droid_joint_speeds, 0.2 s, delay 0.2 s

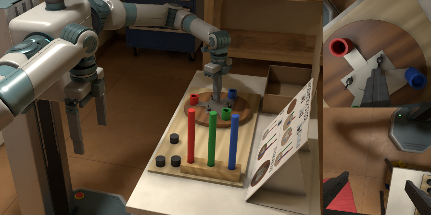R joints 100 81 -67 140 -63 109 -115, 331 -389 330, 0 0 -100, 2 100 0, 128. L joints 62 60 -71 109 76 -89 19, 544 372 65, 0 0 -100, 47 88 0, 0. Torso joints 662. Base. Camera 776 -1236 944, -25 83 -50, 96 27 -2

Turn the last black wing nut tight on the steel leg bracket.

[-0.01, 0.00, 0.00, -0.01, -0.01, 0.00, -0.01, 0.00, -0.09, 0.28, 0.03, 0.10, 0.04, 0.11, -0.16, 1.00, 0.000, 0.000, 0.000, 0.00]
